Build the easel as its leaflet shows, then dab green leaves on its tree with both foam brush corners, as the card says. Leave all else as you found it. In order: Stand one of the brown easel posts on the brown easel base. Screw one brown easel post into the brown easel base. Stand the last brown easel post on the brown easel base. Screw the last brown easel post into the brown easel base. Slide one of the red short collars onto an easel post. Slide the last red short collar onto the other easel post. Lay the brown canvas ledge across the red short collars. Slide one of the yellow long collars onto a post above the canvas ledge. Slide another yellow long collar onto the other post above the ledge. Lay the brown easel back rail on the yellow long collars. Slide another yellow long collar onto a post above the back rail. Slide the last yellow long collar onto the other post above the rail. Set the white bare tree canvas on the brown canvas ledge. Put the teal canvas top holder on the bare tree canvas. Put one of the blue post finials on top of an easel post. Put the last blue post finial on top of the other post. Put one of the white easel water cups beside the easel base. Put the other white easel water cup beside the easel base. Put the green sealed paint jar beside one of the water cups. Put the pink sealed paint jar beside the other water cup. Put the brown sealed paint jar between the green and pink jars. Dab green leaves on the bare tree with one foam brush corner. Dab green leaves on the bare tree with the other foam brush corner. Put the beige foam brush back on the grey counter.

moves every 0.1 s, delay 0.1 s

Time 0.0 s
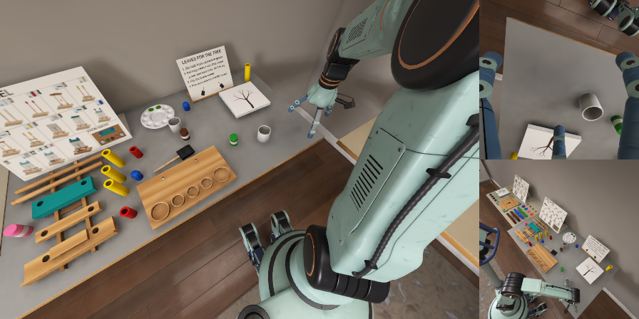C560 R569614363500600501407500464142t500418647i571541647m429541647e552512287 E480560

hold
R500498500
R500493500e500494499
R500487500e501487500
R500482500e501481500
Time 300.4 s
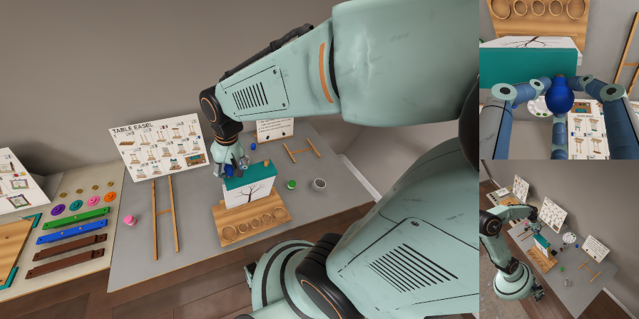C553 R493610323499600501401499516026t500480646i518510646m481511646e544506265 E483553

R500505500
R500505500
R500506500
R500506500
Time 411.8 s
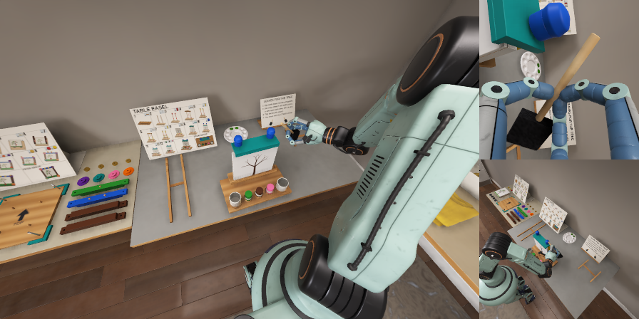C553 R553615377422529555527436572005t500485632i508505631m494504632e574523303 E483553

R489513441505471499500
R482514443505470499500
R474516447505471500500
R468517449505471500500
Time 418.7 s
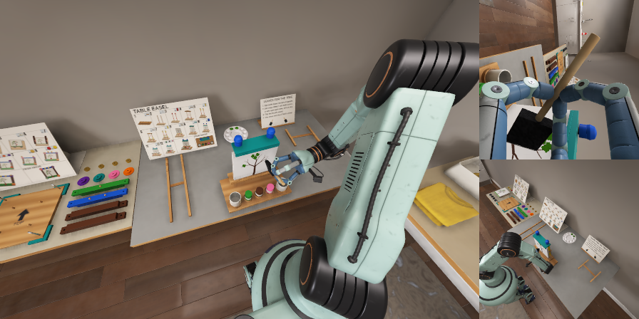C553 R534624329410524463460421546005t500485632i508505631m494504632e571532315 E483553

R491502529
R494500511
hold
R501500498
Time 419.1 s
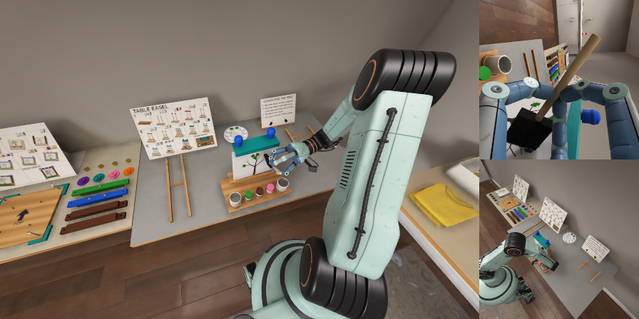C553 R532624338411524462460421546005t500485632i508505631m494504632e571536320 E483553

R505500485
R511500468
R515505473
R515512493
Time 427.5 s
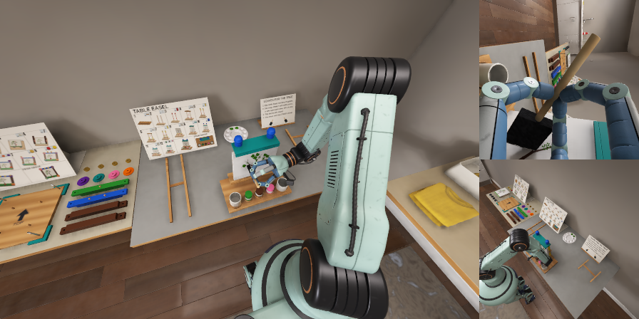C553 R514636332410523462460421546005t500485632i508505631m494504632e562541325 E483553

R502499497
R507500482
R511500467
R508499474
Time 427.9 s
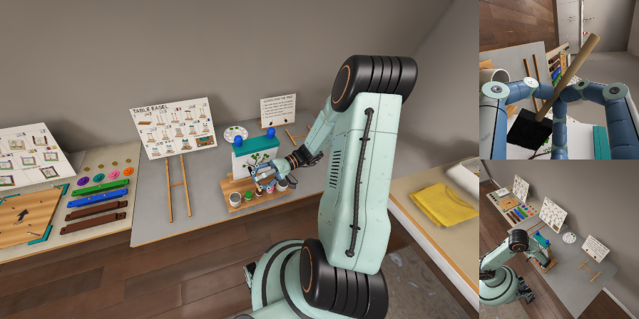C553 R516636326410523463460421546005t500485632i508505631m494504632e563540324 E483553

hold
hold
hold
hold
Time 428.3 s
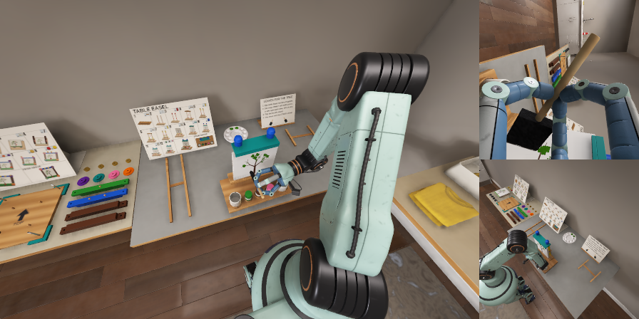C553 R517636322410523463460421546005t500485632i508505631m494504632e565538323 E483553

hold
R501500495502499497500
R502499492504498495500
R502499493509496490500
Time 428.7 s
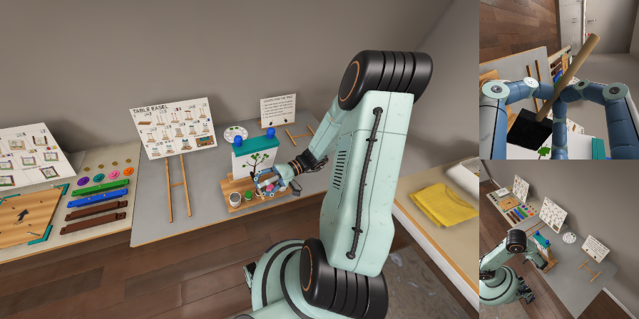C553 R517636321411525462459421545005t500485632i508505631m494504632e565537322 E483553

R501499495513494486500
R500498496515492482500
R500498497516490479500
R500499498515488478500
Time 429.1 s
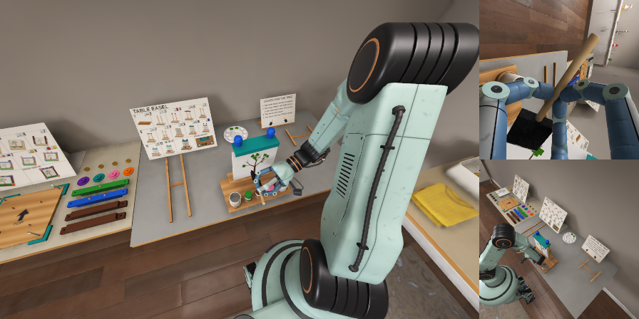C553 R518636319424553462437426523005t500485632i508505631m494504632e559526311 E483553

R500500499514487478500
R500500501513486478500
R500500500512486478500
R500501500511485479500
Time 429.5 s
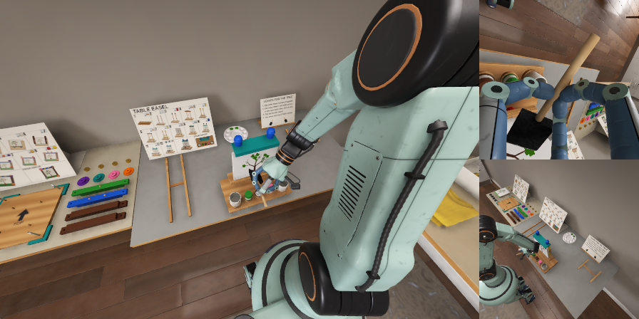C553 R519637318454581464414449495005t500485632i508505631m494504632e549515294 E483553

R500501499511484479500
R500501500511484478500
R500501500510484479500
R499502500509483479500
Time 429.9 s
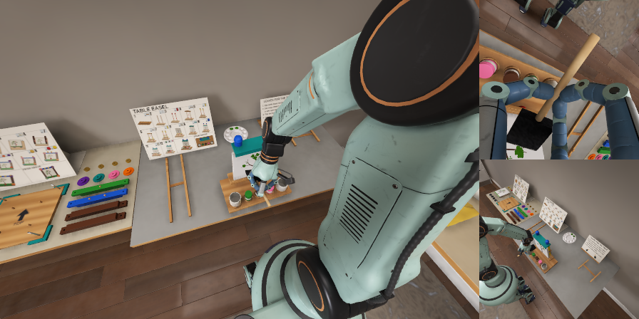C553 R520638318491596473407482467005t500485632i508505631m494504632e542511284 E483553

R499502500509483478500
R500502499508484478500
R500503499508484477500
R500503500508484477500
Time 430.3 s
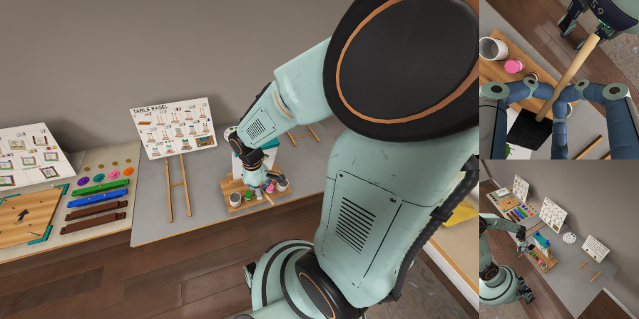C553 R521639318528595487418517445005t500485632i508505631m494504632e535511282 E483553

R499503500507485477500
R499503499506486476500
R499503500505486475500
R499503501504487475500
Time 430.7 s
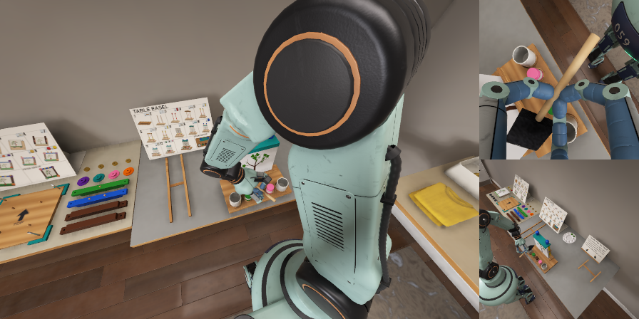C553 R522640318561579507445548432005t500485632i508505631m494504632e522516285 E483553

R498503502503488475500
R498503503501490477500
R498502503500492480500
R498501505500495486500
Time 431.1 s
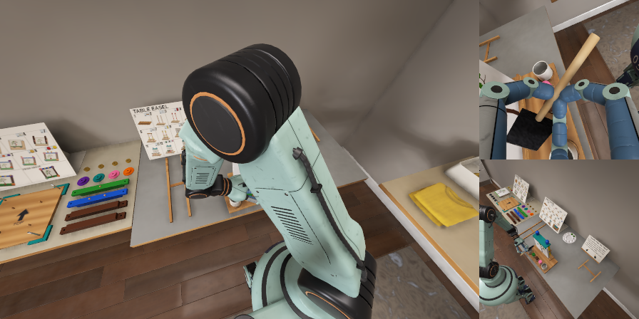C553 R522640320582553521477565427005t500485632i508505631m494504632e503527289 E483553

R498501507500498493500
R499501505500499497500
hold
hold
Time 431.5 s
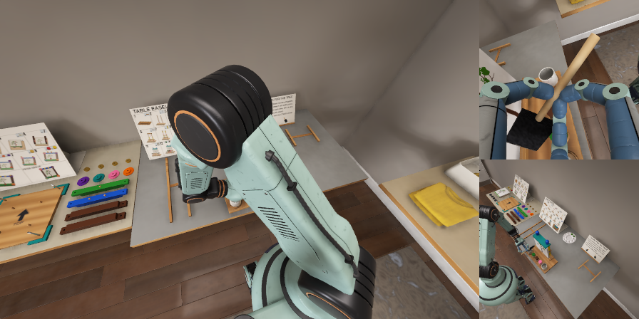C553 R521640322587543524487567427005t500485632i508505631m494504632e497533292 E483553

hold
R498500499500501501500
R495499501
R491499518
R488500533
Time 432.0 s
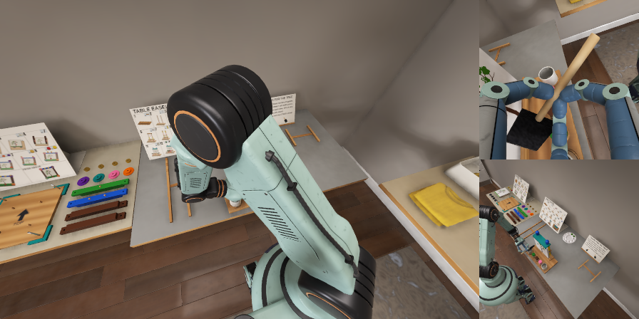C553 R520640322587544524486567427005t500485632i508505631m494504632e497533292 E483553

R493501526
hold
R500500500
R500500496
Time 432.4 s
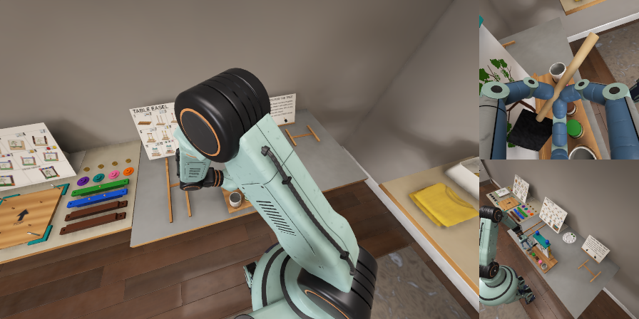C553 R517640332587544523486566427005t500485632i508505631m494504632e497536296 E483553

R506500481
R512496467
R515478476
R514464494
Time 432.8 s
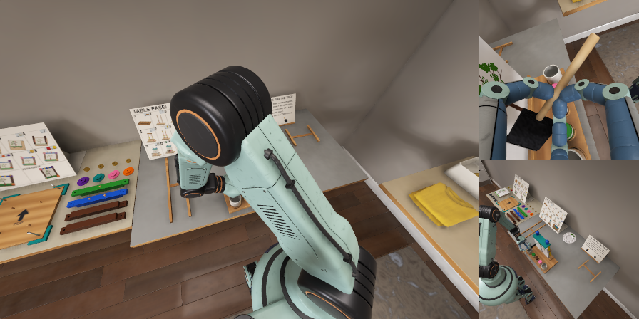C553 R519640324586544524486567427005t500485632i508505631m494504632e497533292 E483553

R509474502
R503491502
hold
hold
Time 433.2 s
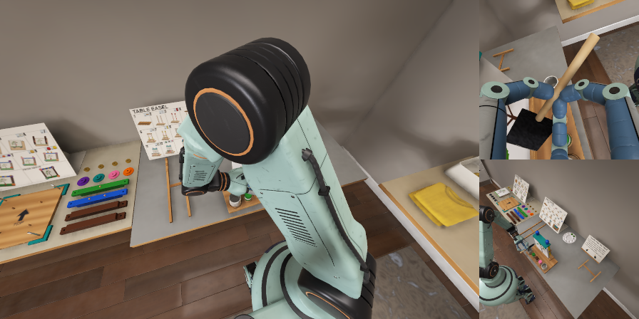C553 R523630323586545524486566427005t500485632i508505631m494504632e504525288 E483553

hold
R494500520
R489500537
R491501528500501499500
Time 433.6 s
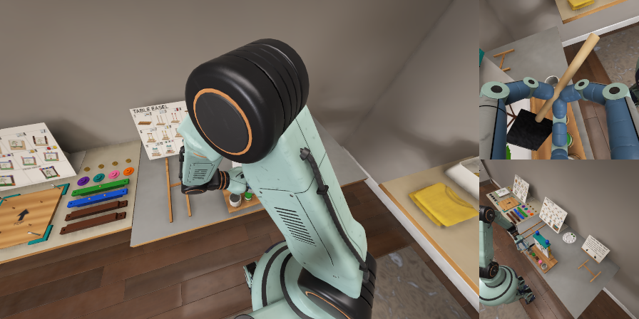C553 R522629326586544524486567427005t500485632i508505631m494504632e504526290 E483553

hold
R500500500501499500500
R501500496
R506500481
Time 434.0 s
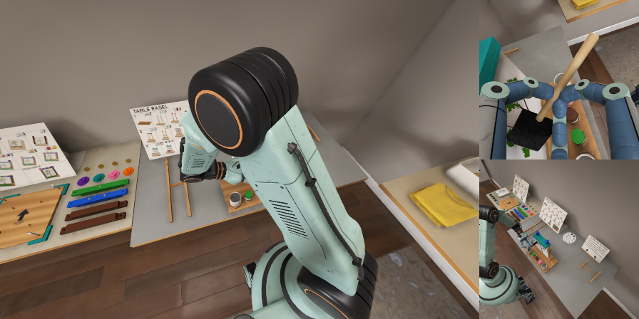C553 R520629333587544523486567427005t500485632i508505631m494504632e504529293 E483553

R511499468
R516494476
R516491497
R506493522
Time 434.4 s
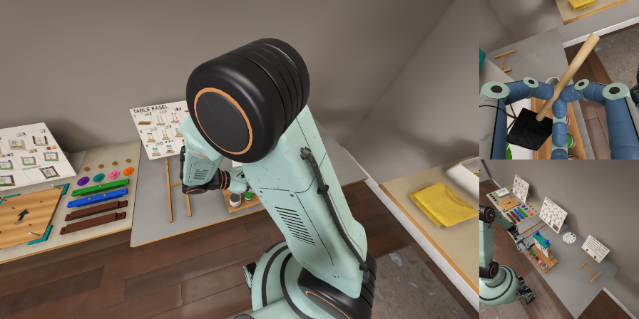C553 R525628324587544524486567427005t500485632i508505631m494504632e506525288 E483553

R494498536
R492500526
R496500509
hold
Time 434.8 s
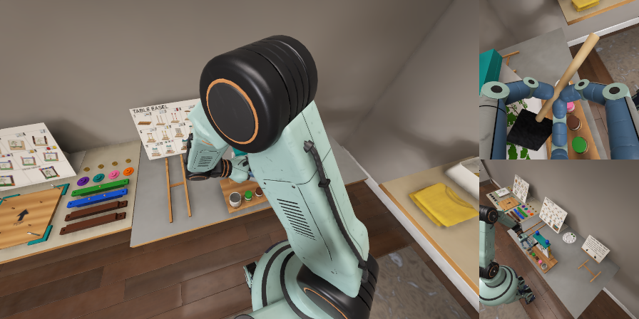C553 R525627334587544523486567427005t500485632i508505631m494504632e508526292 E483553

R501500496
R506501481
R512500468
R522496479
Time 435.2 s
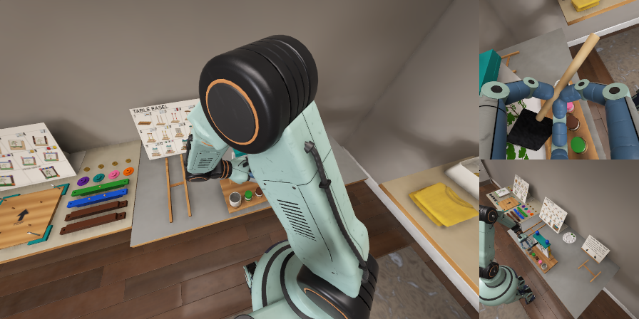C553 R525627331587544524486567427005t500485632i508505631m494504632e508525291 E483553

R531493499
R535493509
R531493514
R513496525
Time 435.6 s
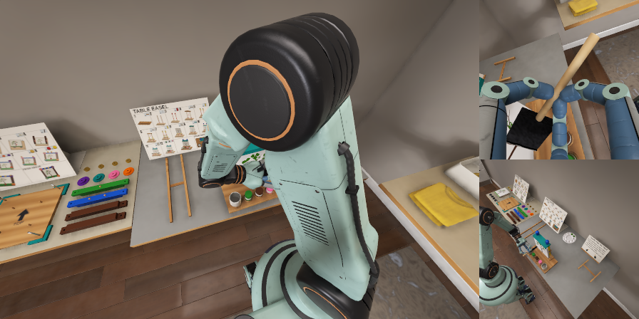C553 R538624327587544524486567427005t500485632i508505631m494504632e515520288 E483553

R496499535
R492500526
R496500510
hold
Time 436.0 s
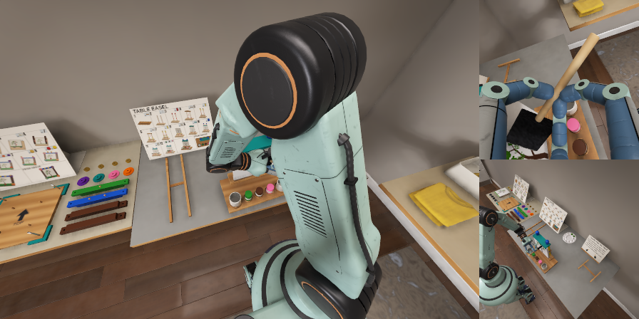C553 R540623338587544523486567427005t500485632i508505631m494504632e517521293 E483553

R501500496
R506500481
R511502467
R515511476
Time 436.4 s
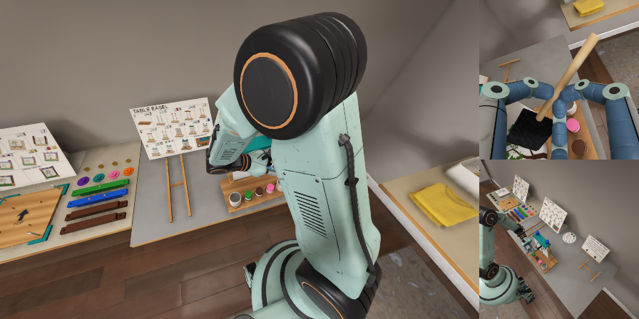C553 R541623335587544524486567427005t500485632i508505631m494504632e517521291 E483553

R516522495
R516528505
R513526509
R503516522
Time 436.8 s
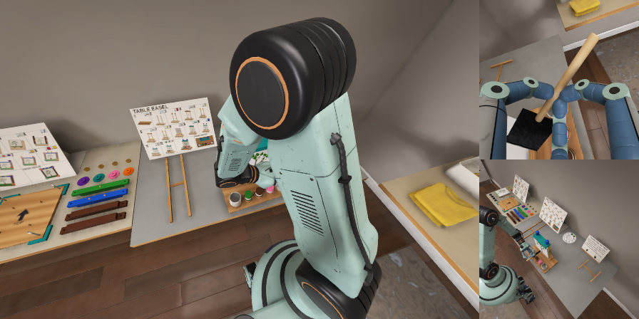C553 R547632330587543524486567427005t500485632i508505631m494504632e515523295 E483553

R493505534
R493500525
hold
hold
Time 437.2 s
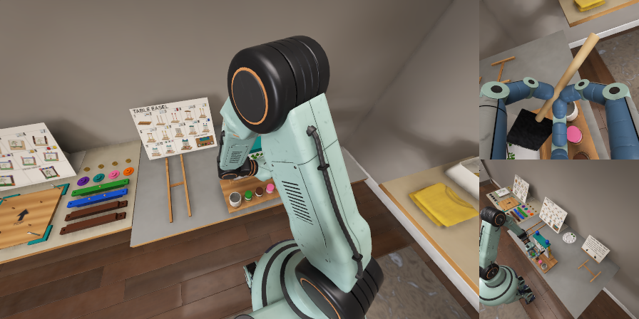C553 R547636341587543523486567427005t500485632i508505631m494504632e514528302 E483553

R500500496
R505500481
R510500467
R508499475
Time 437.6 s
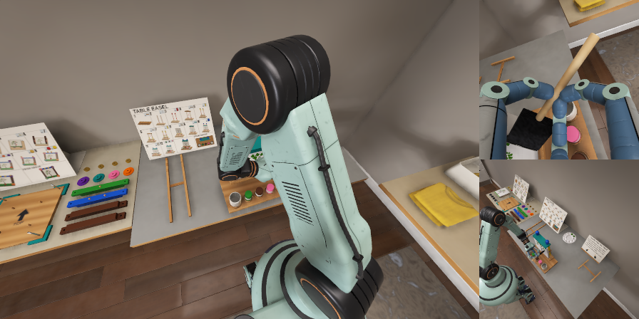C553 R548636337587543524486567427005t500485632i508505631m494504632e514527301 E483553

hold
R500500500
hold
hold
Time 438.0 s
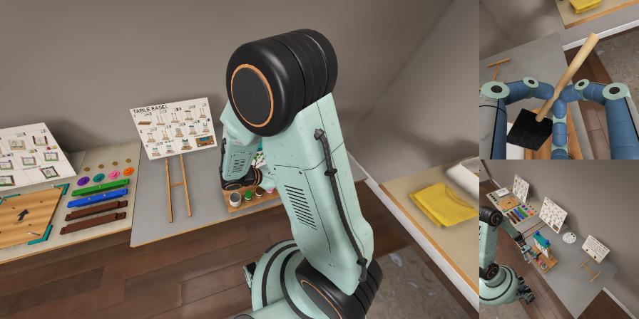C553 R550636331587543524486567427005t500485632i508505631m494504632e514526298 E483553

hold
R502500493
R504498488
R503490491
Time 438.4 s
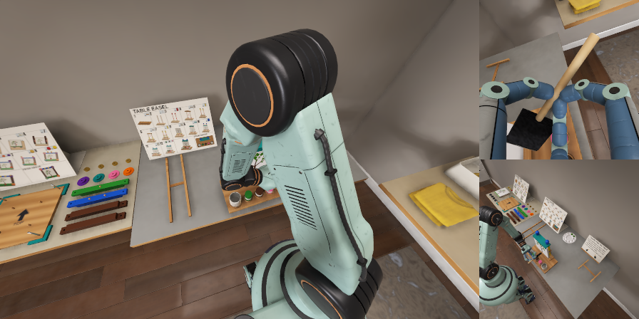C553 R550636330587543524486567427005t500485632i508505631m494504632e514525298 E483553

R501480496
R500466499
R500454500
R501446501
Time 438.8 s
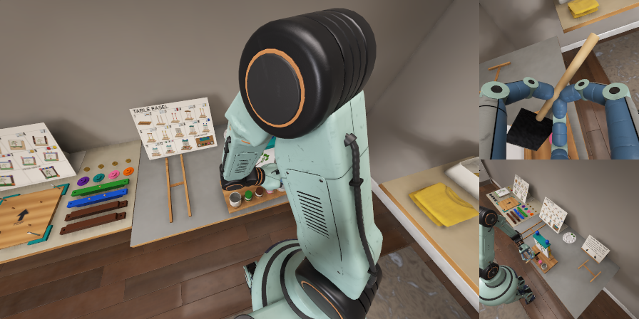C553 R551627328587544524486567427005t500485632i508505631m494504632e520519290 E483553

R501442501
R500439501
R500439500
R500440501500501499500
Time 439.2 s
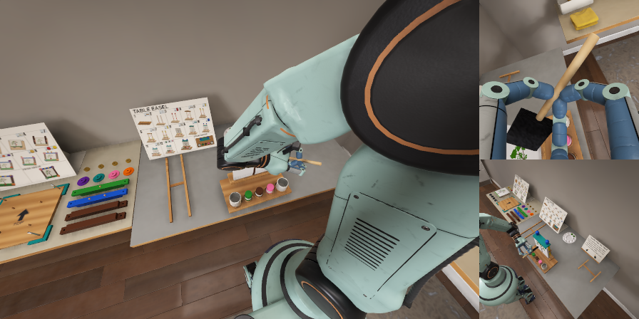C553 R551601328586545524486567427005t500485632i508505631m494504632e537508272 E483553

R500440501
R500446501
R500455501
R500467501
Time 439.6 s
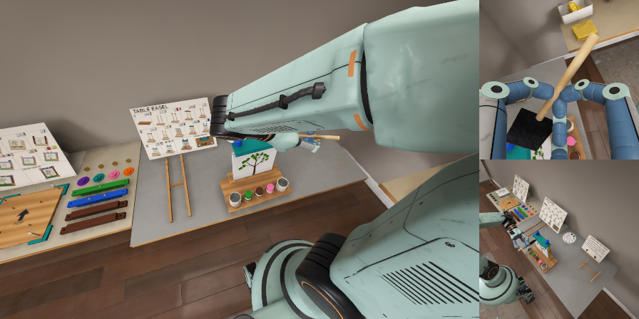C553 R551576328586545523485567427005t500485632i508505631m494504632e549505259 E483553

R500478500
R500489500
R500497501
hold
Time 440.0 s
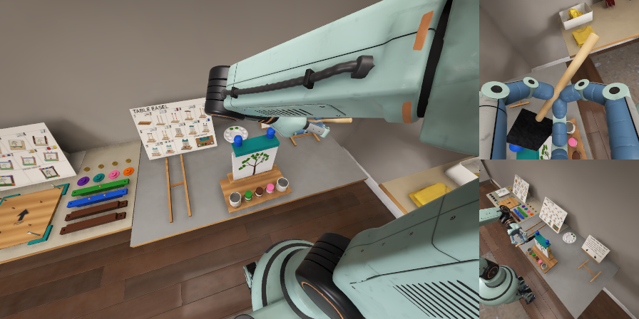C553 R551566328587544523485567427005t500485632i508505631m494504632e552505255 E483553

hold
hold
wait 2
B502500500
B503500500
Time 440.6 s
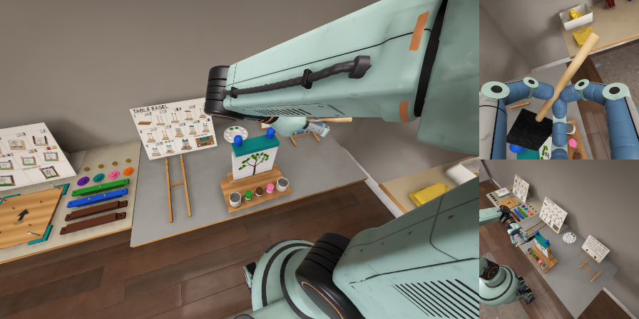C553 R551566328587544523486567427005t500485632i508505631m494504632e552505256 E483553

B504500500
B505500499
B507500499
B508500499
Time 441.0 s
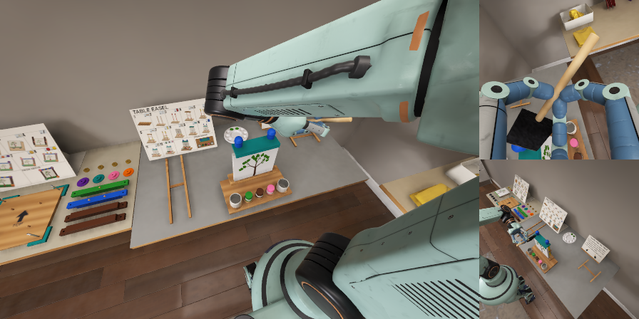C553 R551566328587544523486567427005t500485632i508505631m494504632e552505256 E483553

B509500500
B509500499
B510500499
B510500499
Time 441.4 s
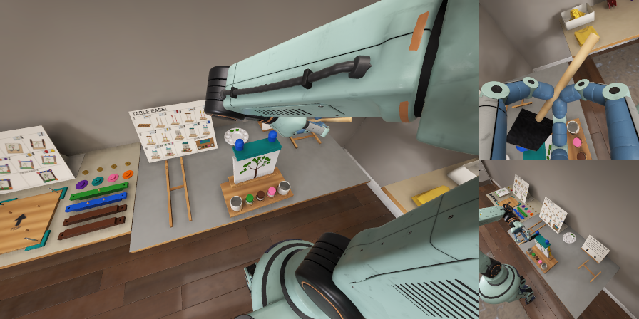C553 R551566328587544523486567427005t500485632i508505631m494504632e552505256 E483553

B510500499
B510499499
B510499500
R500500500 B509500500
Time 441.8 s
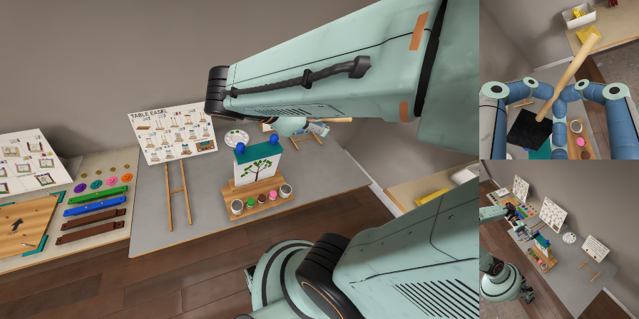C553 R551566328587544523486567427005t500485632i508505631m494504632e552505256 E483553

B508500499
B507500499
B507500499
B506500500
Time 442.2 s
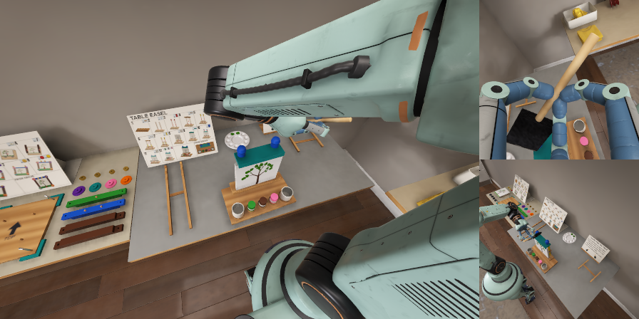C553 R551566328587544523486567427005t500485632i508505631m494504632e552505256 E483553

B504500500
B503500500
hold
hold
